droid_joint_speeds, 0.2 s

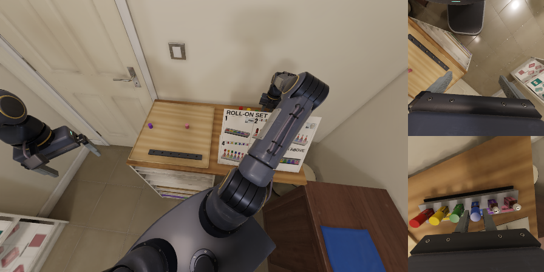R joints 67 41 13 61 -22 63 -173, 322 -697 94, 0 0 -100, -85 -53 0, 30. L joints -16 13 4 95 -20 80 25, 413 166 324, 0 0 -100, 0 100 0, 110. Torso joints 587. Base. Head -35 55. Camera 31 -44 740, 47 -33 -82, -58 -82 0

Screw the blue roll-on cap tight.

[0.00, 0.00, 0.00, 0.00, 0.00, 0.00, 0.00, 1.00, 0.00, 0.00, 0.00, 0.00, 0.00, 0.00, 0.00, 0.00, 0.000, 0.000, 0.000, 0.00, 0.00, 0.00]
